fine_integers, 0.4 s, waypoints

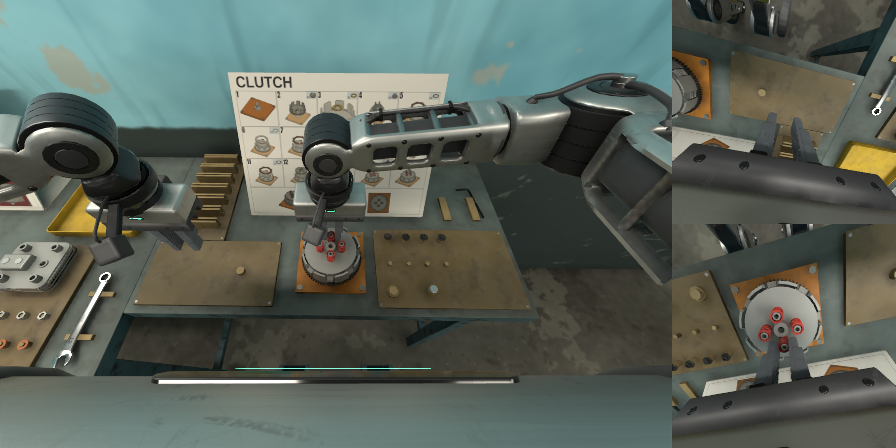R 354 9 81, 0 0 -100, 1 100 0, 15. L 305 249 133, 0 0 -100, 1 100 0, 22. Base. Head 0 57. Camera 110 0 493, 54 0 -84, 0 -100 0
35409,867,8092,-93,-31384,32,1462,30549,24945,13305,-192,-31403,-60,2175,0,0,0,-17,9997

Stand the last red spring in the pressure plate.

35409,867,8092,-227,-31404,-27,2962,30504,24873,13294,-271,-31369,-58,2175,0,1,4,-2,9977
